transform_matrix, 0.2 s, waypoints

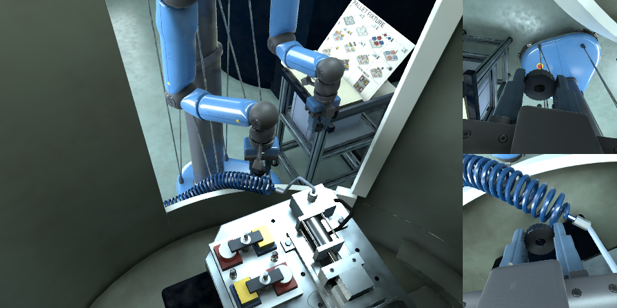R 338 -203 380, 1 -1 -100, 73 69 1, 35. L 367 66 379, 3 -2 -100, -44 -90 0, 37. Base. Camera 715 -737 1252, -43 46 -78, 74 67 0
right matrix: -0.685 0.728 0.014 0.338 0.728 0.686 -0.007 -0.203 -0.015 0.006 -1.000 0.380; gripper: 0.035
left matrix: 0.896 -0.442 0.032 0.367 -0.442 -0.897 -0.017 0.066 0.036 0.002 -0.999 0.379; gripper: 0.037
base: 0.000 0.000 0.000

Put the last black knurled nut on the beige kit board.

right matrix: -0.685 0.728 0.016 0.338 0.728 0.686 -0.006 -0.203 -0.015 0.007 -1.000 0.381; gripper: 0.025
left matrix: 0.896 -0.442 0.033 0.366 -0.442 -0.897 -0.017 0.065 0.037 0.000 -0.999 0.380; gripper: 0.025
base: -0.004 0.018 0.103
